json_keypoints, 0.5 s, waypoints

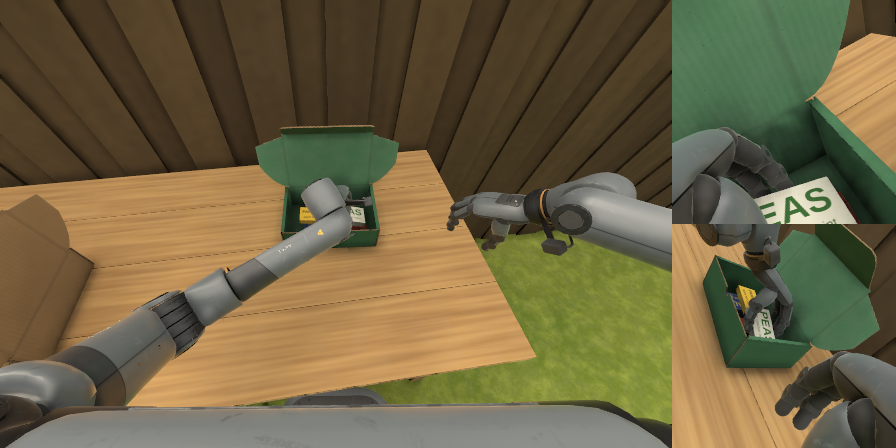R 456 -302 153, 3 4 -100, 70 71 5, 63, tips 17 7 124, 27 87 125, 6 87 125, -16 87 121. L 602 -39 43, 0 -25 -97, -100 -3 1, 51, tips 18 -14 124, 27 -81 125, 6 -82 125, -16 -81 121. Base. Head -1 53. Camera 123 -1 641, 60 -1 -80, -1 -100 0
{"right": {"points": [451.9, -307.2, 273.2, 426.4, -331.5, 151.2, 485.0, -272.6, 155.5], "thumb": [16.8, 7.0, 123.8], "index": [27.2, 86.6, 124.7], "middle": [5.6, 86.9, 124.9], "ring": [-16.1, 86.6, 121.1]}, "left": {"points": [602.3, -8.6, 159.3, 566.6, -40.0, 43.5, 637.8, -37.9, 42.9], "thumb": [18.1, -13.9, 123.7], "index": [26.7, -81.4, 124.9], "middle": [5.6, -81.8, 124.7], "ring": [-15.6, -81.2, 121.2]}, "base": [0.0, 0.0, 0.000], "head": [-0.010, 0.931]}

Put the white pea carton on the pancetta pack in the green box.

{"right": {"points": [452.5, -306.9, 272.9, 426.8, -331.5, 150.9, 485.8, -272.2, 155.3], "thumb": [16.9, 6.5, 123.8], "index": [27.1, 86.9, 124.7], "middle": [5.6, 86.7, 124.8], "ring": [-16.2, 86.4, 121.1]}, "left": {"points": [601.8, -7.1, 152.0, 573.5, -38.6, 36.2, 629.8, -36.9, 35.7], "thumb": [19.1, -23.8, 122.7], "index": [25.8, -75.3, 124.6], "middle": [5.6, -77.9, 124.1], "ring": [-15.5, -77.1, 121.2]}}
